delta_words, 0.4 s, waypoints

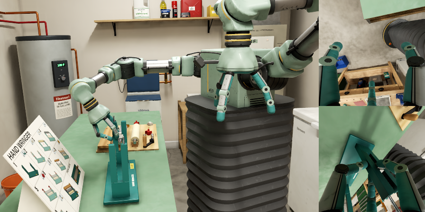R -205 395 1192, 52 85 6, 84 -53 10, 27, tips 0 -20 145, 20 10 146, -20 10 146. L 182 172 701, 0 100 0, -37 0 93, 142, tips 0 82 147, 71 -41 147, -71 -41 147. Base. Camera 539, -1 22 97, 100 3 0

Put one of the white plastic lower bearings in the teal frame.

R down 52 near 1 tipaway 1 tipright 8 close 15t500500500i496499499m505499499 L left 1 B500500500
